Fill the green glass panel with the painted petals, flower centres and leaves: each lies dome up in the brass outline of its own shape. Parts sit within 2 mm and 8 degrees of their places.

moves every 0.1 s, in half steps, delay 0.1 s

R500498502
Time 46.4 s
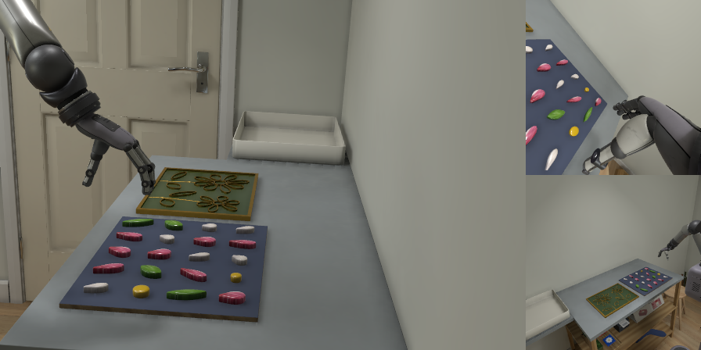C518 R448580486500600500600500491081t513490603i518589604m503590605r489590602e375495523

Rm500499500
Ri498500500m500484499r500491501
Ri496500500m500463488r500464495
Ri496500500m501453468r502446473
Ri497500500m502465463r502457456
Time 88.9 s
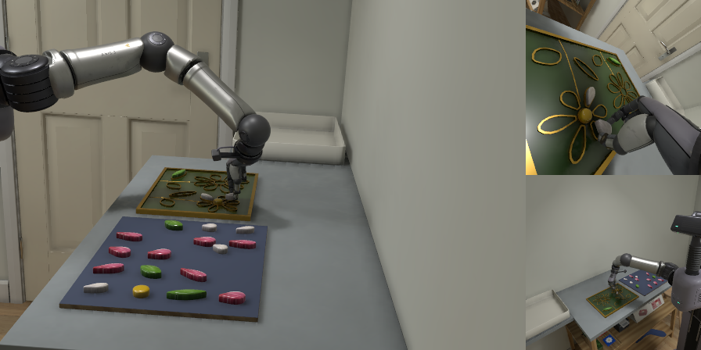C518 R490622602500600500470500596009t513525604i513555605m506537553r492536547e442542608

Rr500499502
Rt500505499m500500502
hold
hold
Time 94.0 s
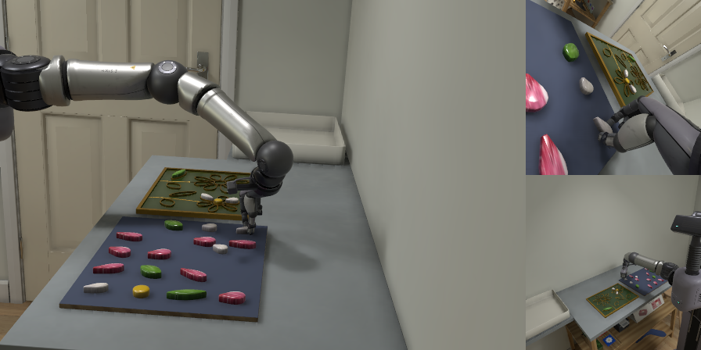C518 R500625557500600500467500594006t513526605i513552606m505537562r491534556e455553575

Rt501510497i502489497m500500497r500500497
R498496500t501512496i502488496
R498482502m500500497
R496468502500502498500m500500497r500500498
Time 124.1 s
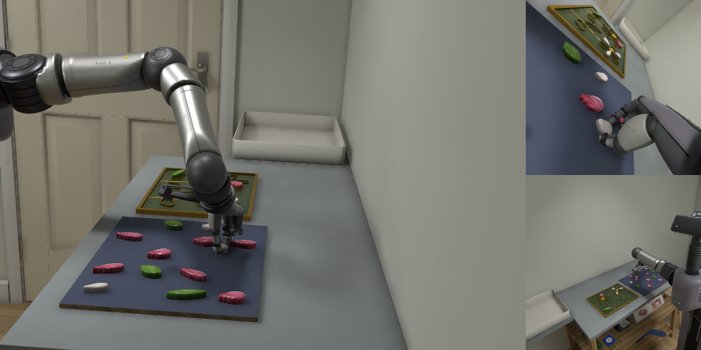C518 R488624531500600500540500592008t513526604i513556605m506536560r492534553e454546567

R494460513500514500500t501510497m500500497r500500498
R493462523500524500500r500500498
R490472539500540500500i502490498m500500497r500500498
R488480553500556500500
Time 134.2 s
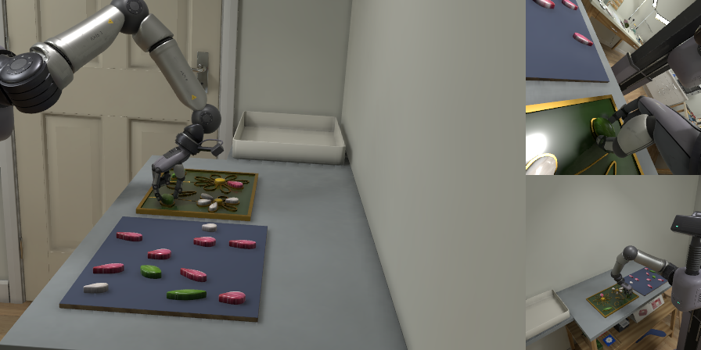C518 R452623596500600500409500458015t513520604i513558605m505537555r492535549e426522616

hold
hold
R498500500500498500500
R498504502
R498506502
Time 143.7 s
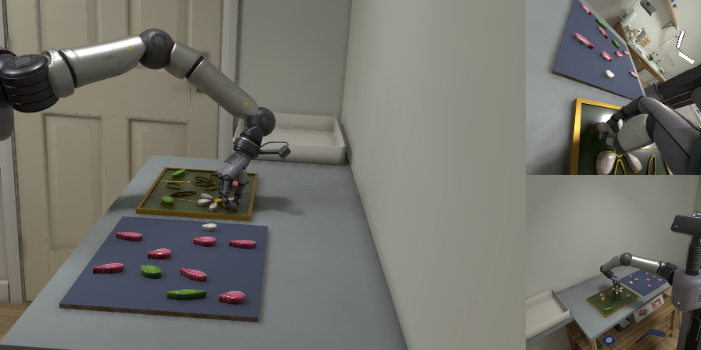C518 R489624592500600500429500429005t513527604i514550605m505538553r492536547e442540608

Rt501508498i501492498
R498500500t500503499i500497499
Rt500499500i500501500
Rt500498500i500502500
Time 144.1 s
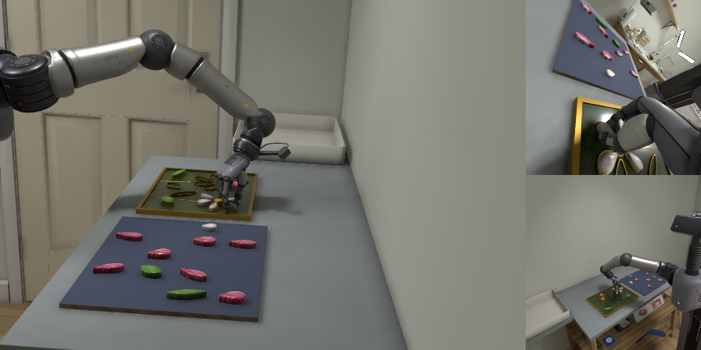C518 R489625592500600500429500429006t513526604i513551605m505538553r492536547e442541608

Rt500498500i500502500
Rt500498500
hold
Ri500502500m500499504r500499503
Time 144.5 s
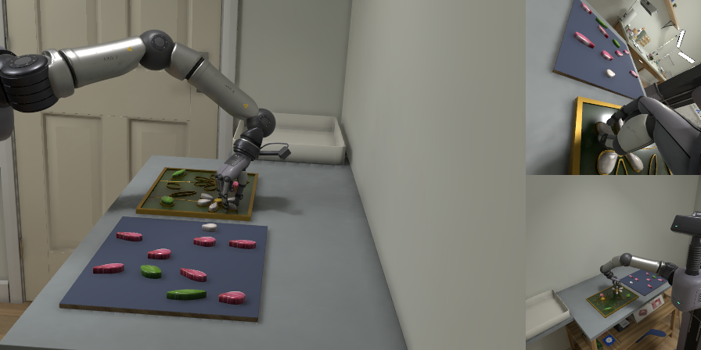C518 R489625592500600500429500429009t513524604i513553605m505538553r492536547e442541608

R498496500m500498506r500499504
R498484500r500500505
R498470498i499501500m500498503r500499505
R495462489t499499501m500500502r500499504
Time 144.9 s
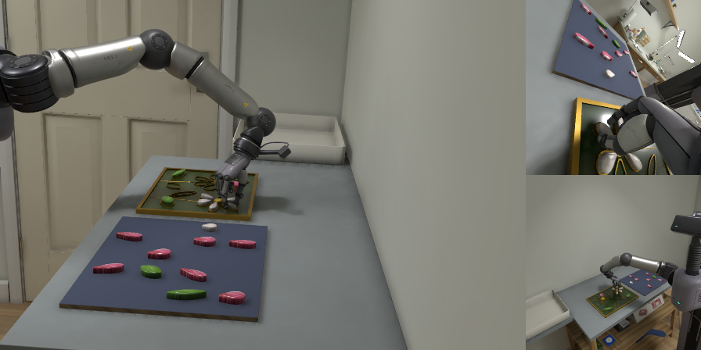C518 R489623592500600500429500429009t513524604i513555605m505536558r492535551e442541608

R495464475500498500500t499495501i499505500m500500502r500499503
R492470451500496500500t500495500i500505500
R488478426500492500500t500496500m500500502r500500501
R485484398500490500500
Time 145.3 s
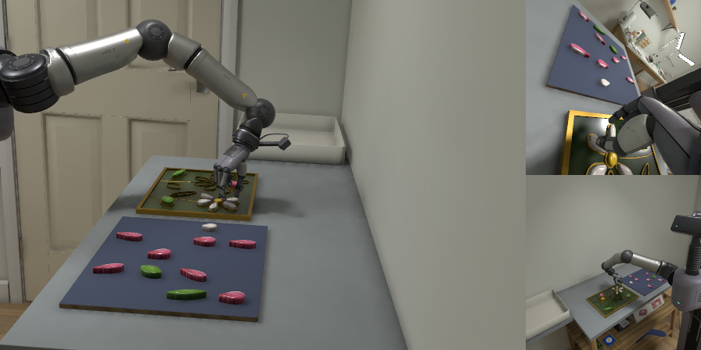C518 R489618586500600500430500428016t512519605i513560605m505535560r492534555e441536607

R482490375498488500500m500501501
R482494361498486500500m500501501
R480498357498486500500e514474449
R480498355500484500500
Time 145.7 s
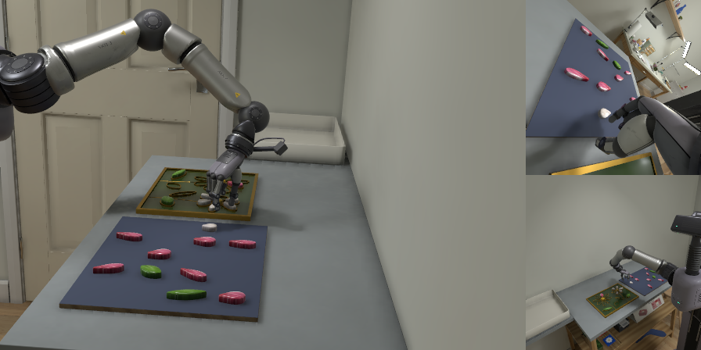C518 R486616565500600500436500423018t512518605i513561605m505536562r492534555e441530602

R480498355500484500500
R478498355500486500500
R478498355498486500500
R480498355498486498500
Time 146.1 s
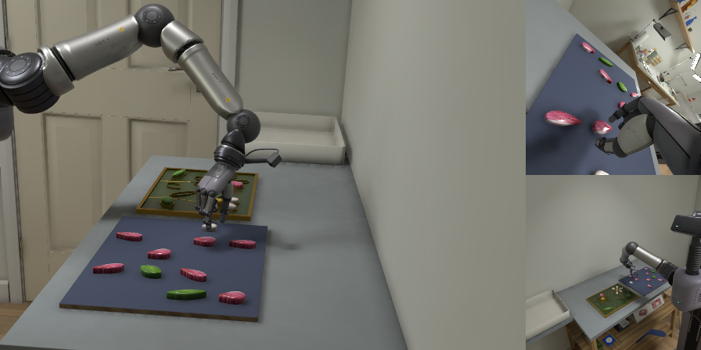C518 R483616539500600501443500418018t512518605i513561605m505536562r492534555e444526592

R480498357498486498500
R481502365498486500500
R482508379498488500500e515514425
R487514404498490500500
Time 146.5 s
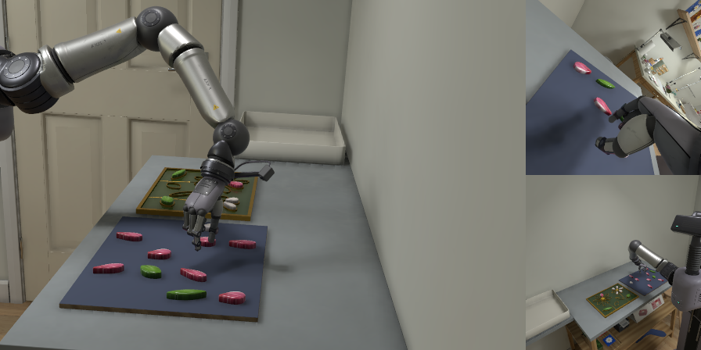C518 R480617515500600500450500413018t512518605i513561605m505536562r492534555e447527580

R490516428498492500500
R493514457
R496510479
hold
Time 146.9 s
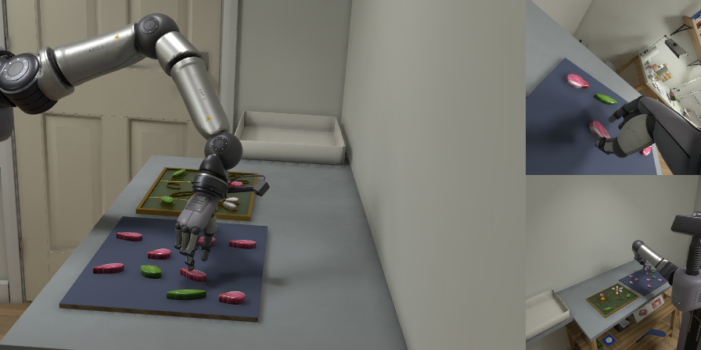C518 R478620502500600500454500411018t512518605i513561605m505536562r492534555e449530570

R500502500500500498500
hold
R498498502
hold
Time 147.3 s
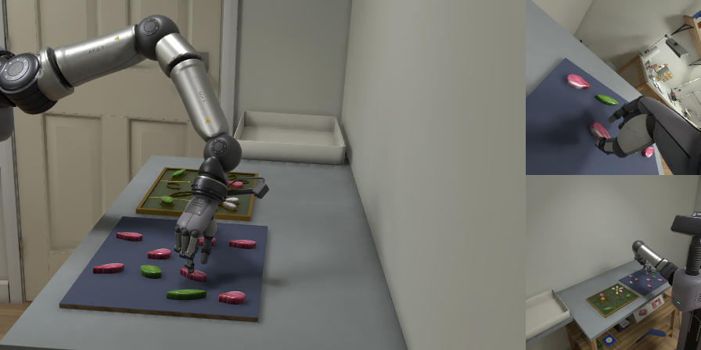C518 R478620502500600500454500411018t512518605i513561605m505536562r492534555e449531570

R498498502t500501500
R500506502t500506499i500495499
R500514502500498500500t500502500i500498500
R500518502t500504499i500496499
R498518502t500499500i500501500
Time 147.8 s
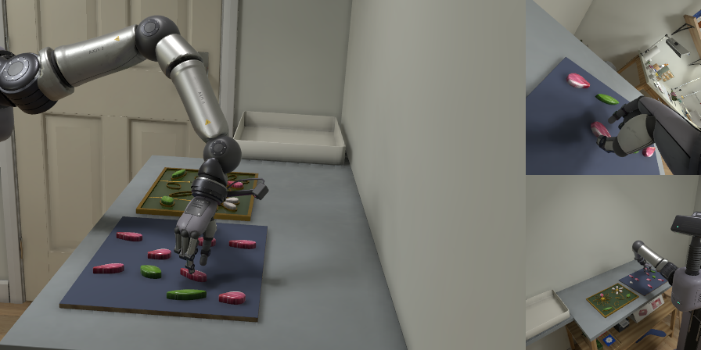C518 R478621502500600500454500411013t512521604i513558605m505536562r492534555e450531569

R498514502
R498508502t500502501i500498501
Rt500504500
Rt500505500i500496500
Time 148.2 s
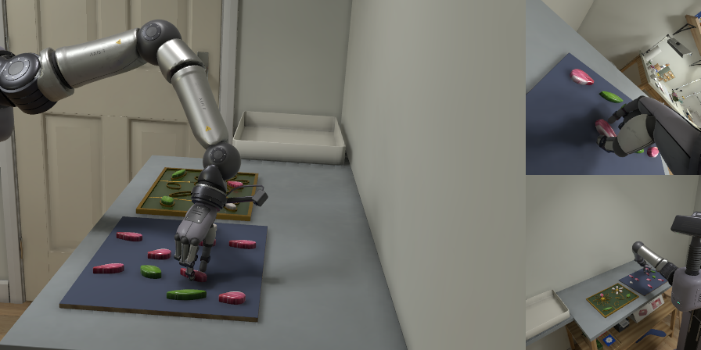C518 R478624502500600500455500411014t512521604i513558605m505536562r492534555e450533569

Rt500505500i500494500
Rt500502499i500496499
Rt501506498i501493498m500500499r500500499
Rt501510497i501490497m500500497r500500497
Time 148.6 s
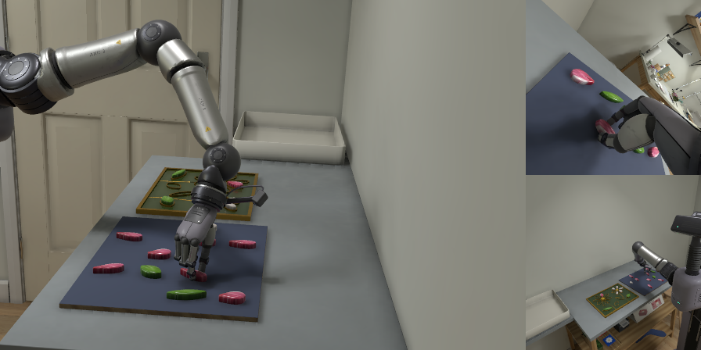C518 R478624502500600500455500411007t512525605i513554606m505536562r492534555e450533569

Rt501511497
Rt501511497i501490497m500500497
R498484502m500500497r500500498
R497468506500496500500r500500498
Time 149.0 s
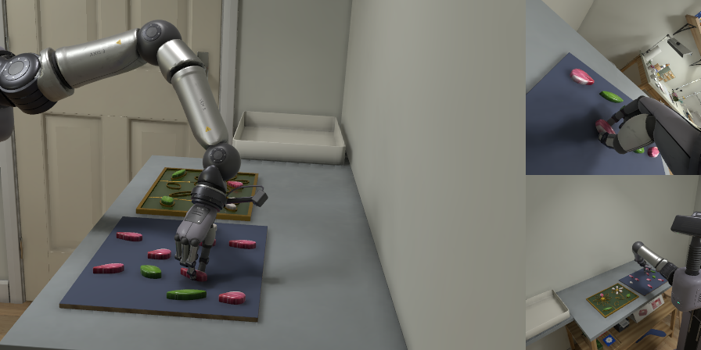C518 R478624502500600500455500411006t513526604i513553605m506536559r492534552e450533569

R498460520500488500500m500500497r500500498
R495462540500476500500
R493470566500460500500m500500497r500500498
R492480590500446500500
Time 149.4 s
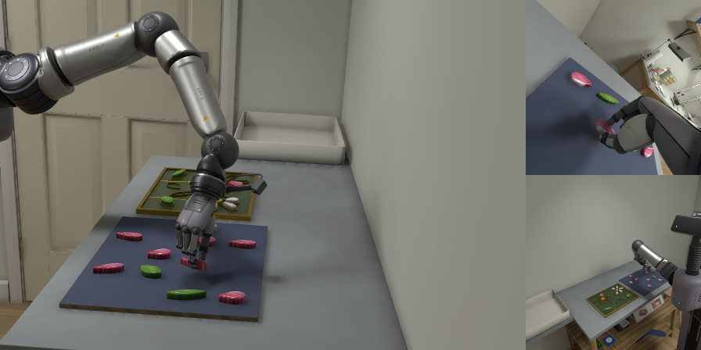C518 R478619505500600500461500408006t513526604i513553605m506536556r492534550e448528573

R490488610500432502500
R488494623500424502500m500501499r500501498
R489498630500420500500
R489498632500418500500
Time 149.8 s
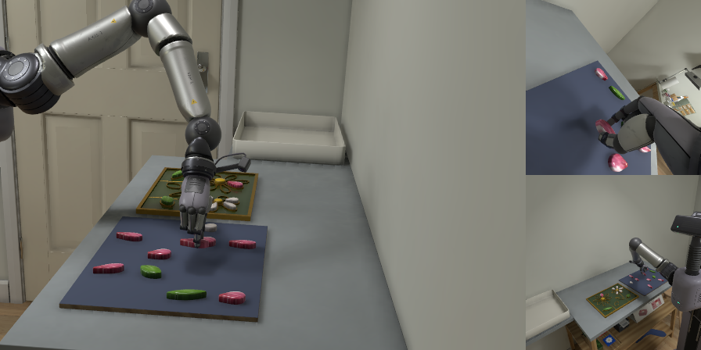C518 R477617522500600500497500400006t513526604i513553605m506537553r492534548e442520587

R487498631500418500500
R487498631500418500500r500501500
R487500631502418500500
R489500632502418500500e440494568
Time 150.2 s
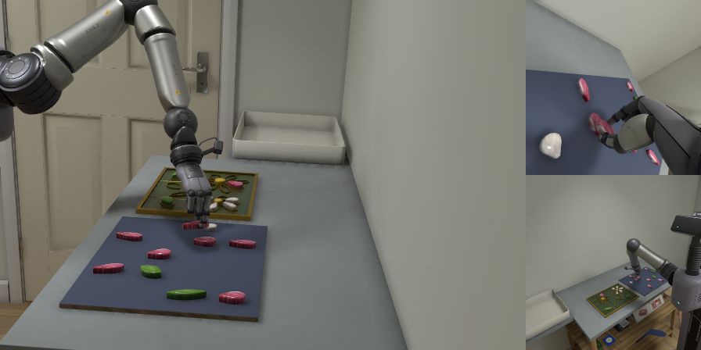C518 R475616545500600499546499411006t513526604i513553605m506537553r492535547e432516603

R489500632502418500500
R487498631500418500500
R487498631500418500500
R487498629500418500500
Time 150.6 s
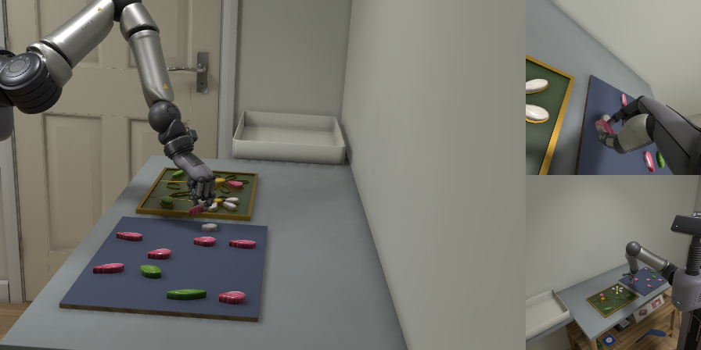C518 R473617568500600500583499444006t513526604i513553605m506537553r492536547e421516615

R489500630502418502500
R489498630502418502500
R489498632502418500500e464498518
R489498632502418500500e470502517
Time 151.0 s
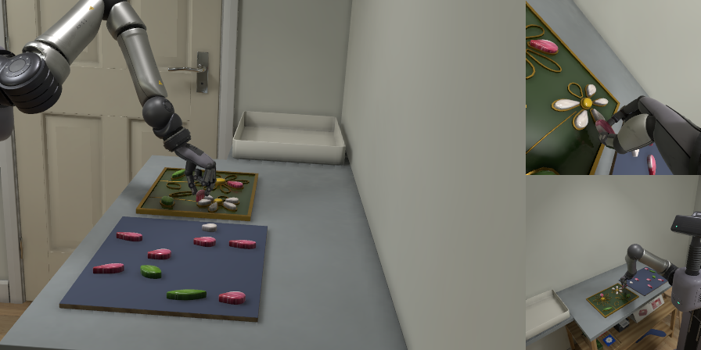C518 R472617591500600499600500491006t513526604i513553605m506537553r492536547e412516621

R487498631502418500500e479502512
R489498632502418500500
R489498630502418500500
R489498630500418500500
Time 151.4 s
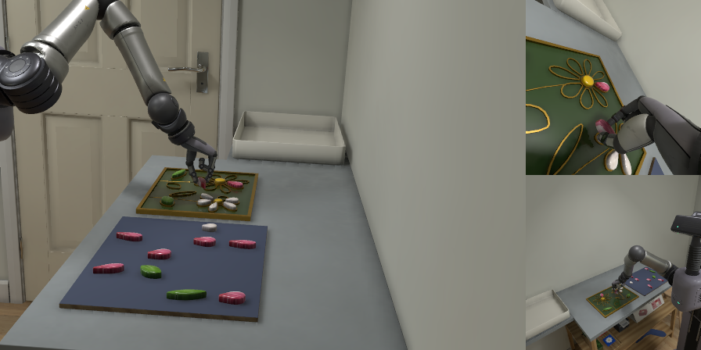C518 R470617614500600500592500540006t513526604i513553605m506537553r492536547e407516623

R490502622500422500500
R492508610500430500500e517518506
R492516586502446500500
R493520564502460500500
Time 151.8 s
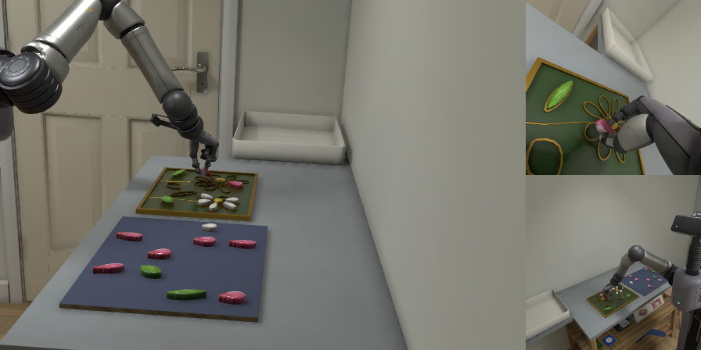C518 R468618636500600499563501578006t513526604i513553605m506537553r492536547e409517623

R496522538502476500500
R498522520
R497518506
R498512502500498498500
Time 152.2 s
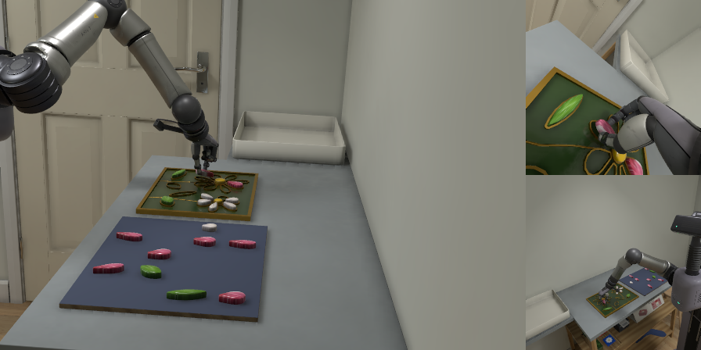C518 R468622645499600500547501588006t513526604i513553605m506537553r492536547e412521625

hold
hold
hold
R498500500500498500500t500510497i502489497
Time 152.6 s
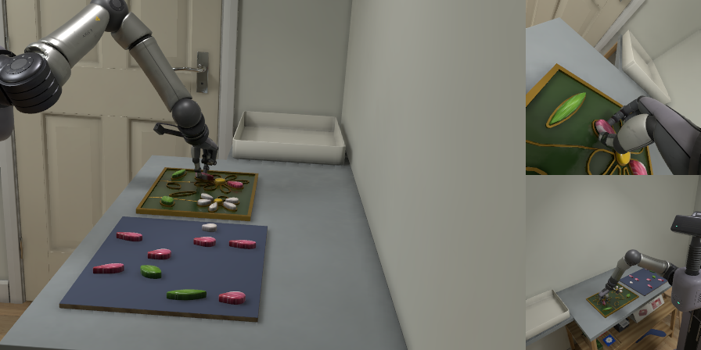C518 R468624645500600500546500589006t513526604i513553605m506537553r492536547e412523626

R496502500500496500500
R496504500
R498504500
R498504500
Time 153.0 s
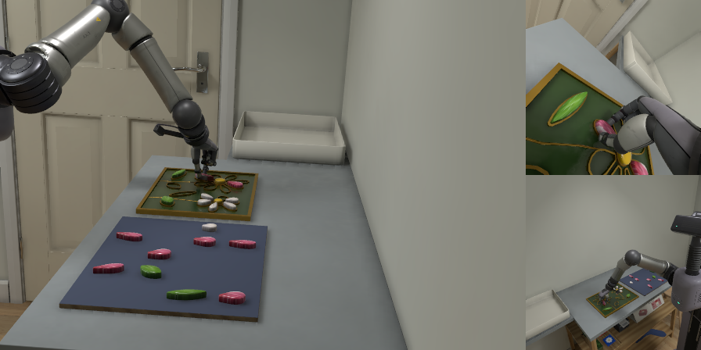C518 R468624645500600500545500589006t512526604i513553605m506537553r492536547e413523626

Rt500508498i501492498
Rt500503499i500498499
Rt500499500i500501500
Rt500498500i500502500
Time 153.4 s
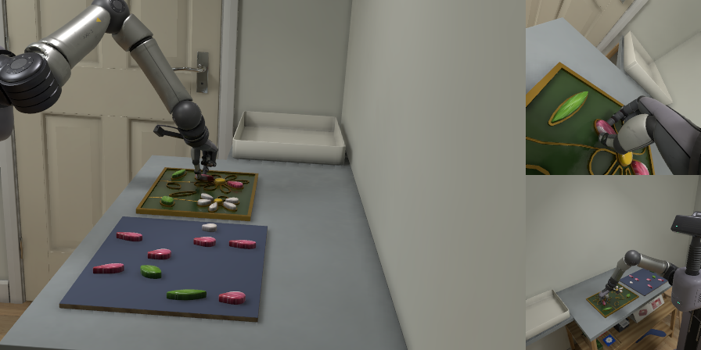C518 R468625645500600500545500589008t512525604i513553605m506537553r492536547e413524626

Rt500497500i500503500
Ri500503500
hold
Rm500499504r500499504
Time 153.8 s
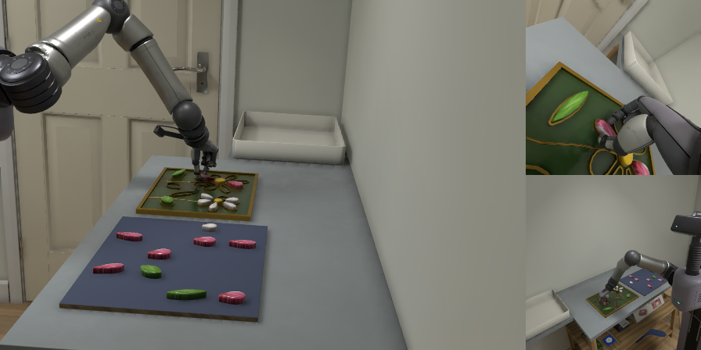C518 R468625645500600500545500589012t512522604i513557605m506537553r492536547e413524626

R498496500t501499500m500500505
R498484500m500500505r500499505
R498470498m500500505r500499504
R497462488m500500502r500499504
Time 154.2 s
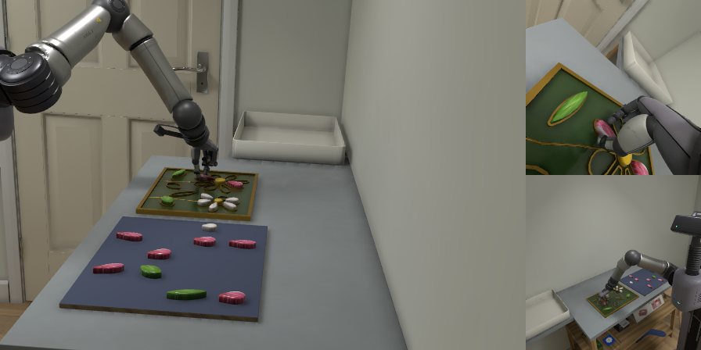C518 R468624645500600500545500589013t513522604i513557605m506537558r492535552e413523626

R495464473t500495500i500504500m500500502
R494470447t500491500i500508500m499500502
R491476418500502500500
R491484386
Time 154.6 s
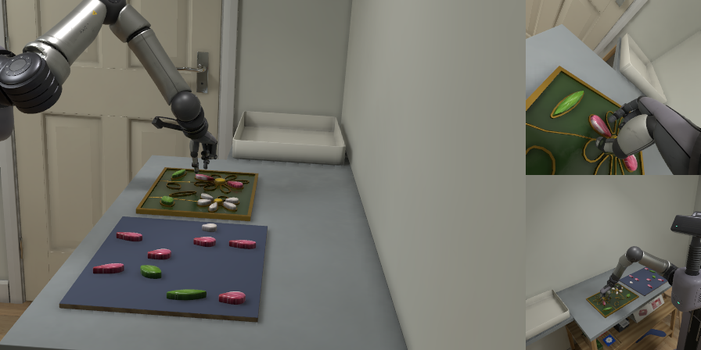C518 R467618639500600500545500589021t513516604i513563605m505537561r492534555e412518623

R490490362500502500500m500500501
R487496348500502500500e547490461
R486498341500504500500
R486500341
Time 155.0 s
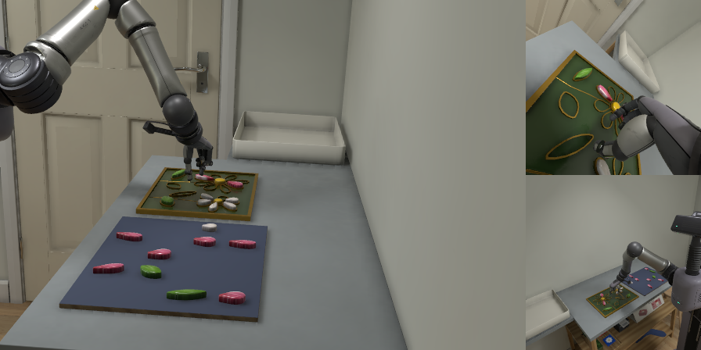C518 R466616615500600500546500589026t513513604i513565605m505537562r492534555e417515617

R486500341
R486498341498502502500
R486498339498504502500
R486498339
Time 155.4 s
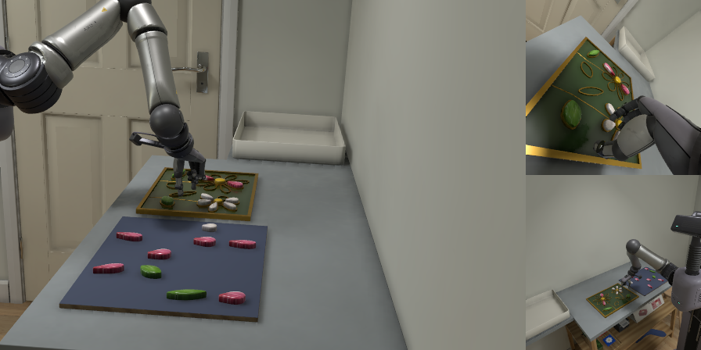C518 R464616587500600500548500588026t513513604i513565605m505537562r492534555e429516607

R486500339500504500500
R488500340
R486500339
R486500339498502500500
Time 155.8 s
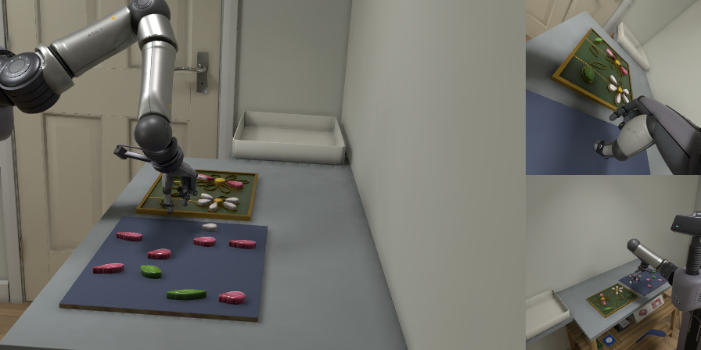C518 R462616559500600501550499587026t513513604i513565605m505537562r492534555e441521591

R486498341498504500500
R486498341
R486500343
R487504352500502500500
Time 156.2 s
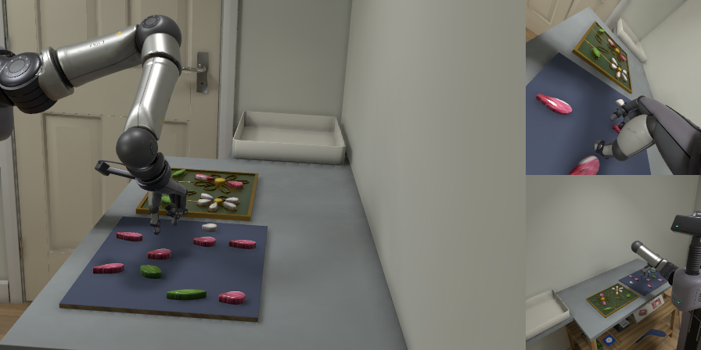C518 R460616531500600500551500586026t513513604i513565605m505537562r492534555e450531573

R489510368500504500500
R490514394
R492516425
R495516455
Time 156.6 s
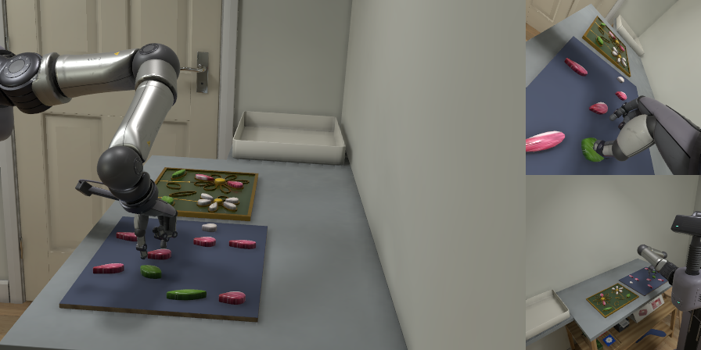C518 R458618508500600501552499585026t513513604i513565605m505537562r492534555e451543554

R498512480
hold
hold
R500500502
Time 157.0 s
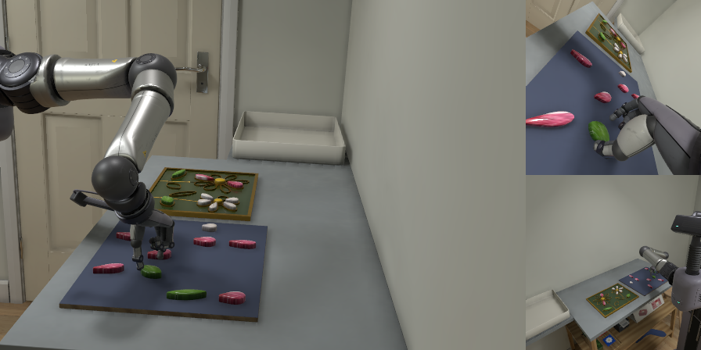C518 R457620504500600500552500585026t513513604i513565605m505537562r492534555e451547549

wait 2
R498506502t500501500
R498514502498498500500t500505500i500495500m500500499
R498518502t500502500i499498500m501500500
R498518500t500504500i500496499m500500499
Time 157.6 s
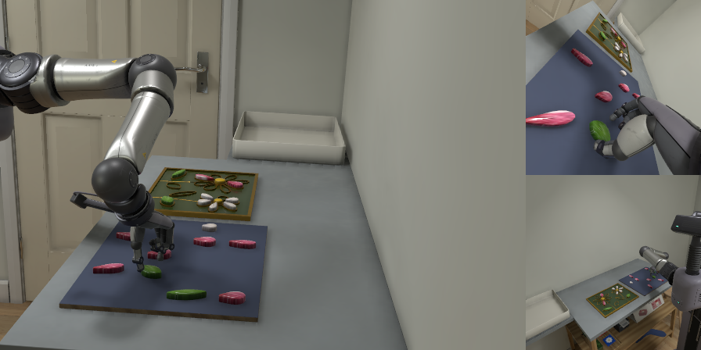C518 R457622504500600500552500585024t513514604i513564605m505537562r492534555e450548549

R498512502t500499500i500501500m500500501
R500508502t500503500i500496500
Rt500504500
Ri500495500
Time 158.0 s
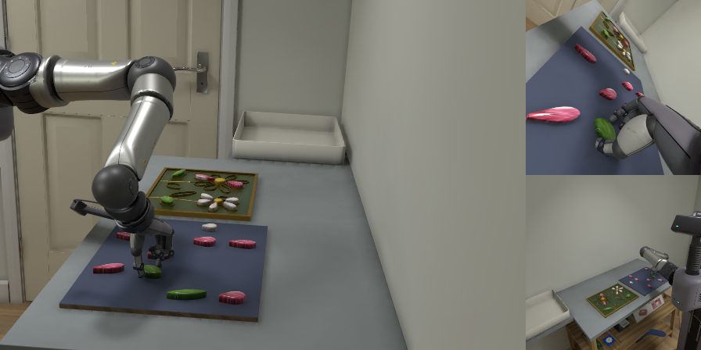C518 R457624504500600500552500586021t513516604i513562605m505536563r492534555e450548548

Rt500504500i500496500
Rt500499500i500499500
Rt500504499i500495499m500500499r500500499
Rt500509498i501491497m500500497r500500498
Rt501511498i502489497r500500497
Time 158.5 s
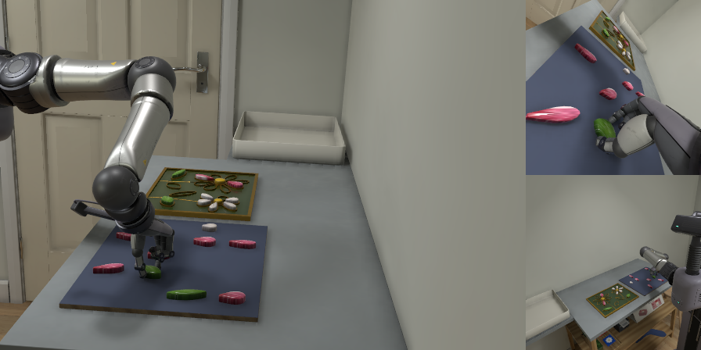C518 R458625504500600500552500586015t513519604i513558605m505536562r492534555e450548548

R498496502i501490498m500500497
R498482504500498500500t501511498m500500497r500500498
R497468508500496500500r500500498
R498460520500488500500m500500497r500500498
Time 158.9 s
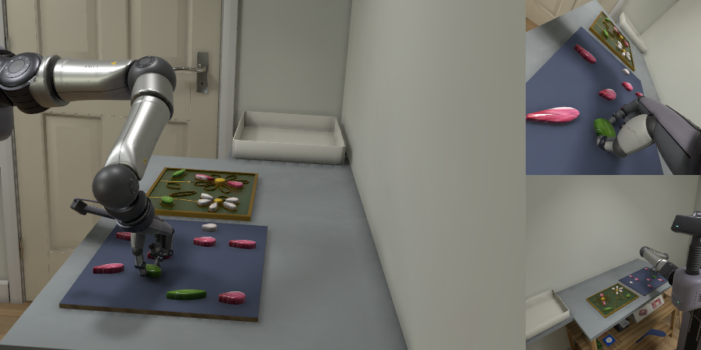C518 R457623504500600500551500586014t513520604i513557605m505537558r492534552e450548548

R498462536500478500500e503470527
R497470562500462500500i502489497m500500497r500500498
R494480584500448500500
R494488604500434500500
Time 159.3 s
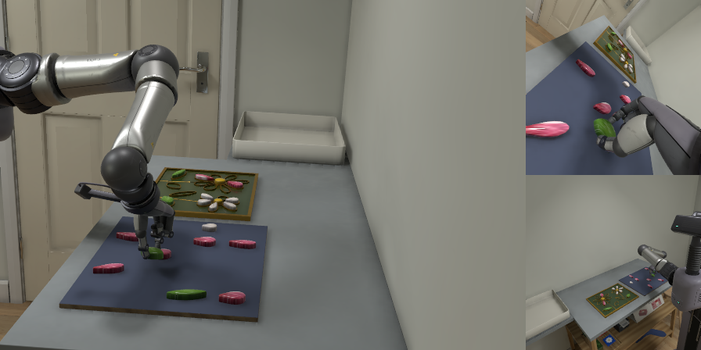C518 R457617511500600500537500593014t513520604i513557605m505537555r492534550e451543553

R493494616500426500500m500501498r500501498
R492498624500420500500
R492498626502418502500
R491498628500418502500e481458596
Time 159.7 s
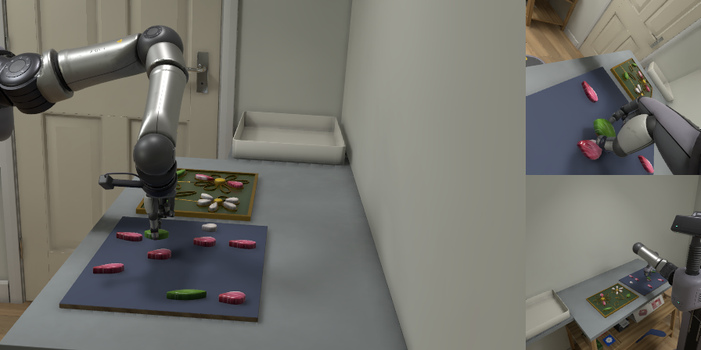C518 R456617531501600499494501600015t513520604i513557605m505538553r492535547e451535567

R492498626500418502500r499501500
R492498626500420500500
R492500626500420500500
R492500626502420502500
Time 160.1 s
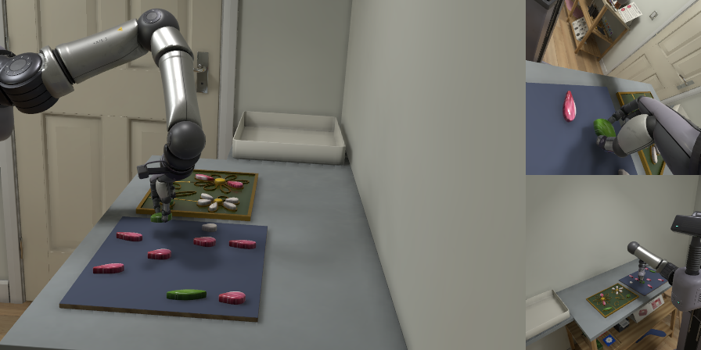C518 R455617552501600499447501585015t513520604i513557605m505538553r491536547e447528585

R492498624500420502500
R492498624500420502500
R492498624500420500500e438488586
R490498624502420500500
